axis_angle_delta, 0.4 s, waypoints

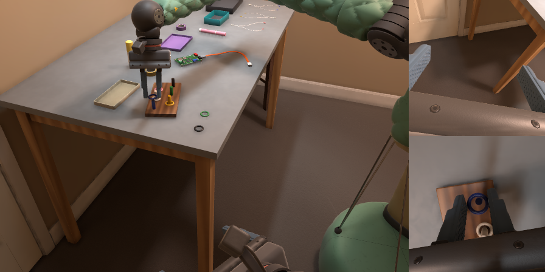R 676 -584 67, 20 30 -93, 83 -55 0, 27. L 890 -34 140, 9 -88 -47, -100 -9 -2, 110. Camera 1052 210 591, -45 -64 -62, -82 58 0

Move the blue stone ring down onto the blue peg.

right position: 0.0 0.1 -0.6; rotation: -0.12 -0.50 -0.86 0.1; gripper: 2.2
left position: 0.0 0.1 0.0; rotation: -0.55 0.59 -0.60 0.1
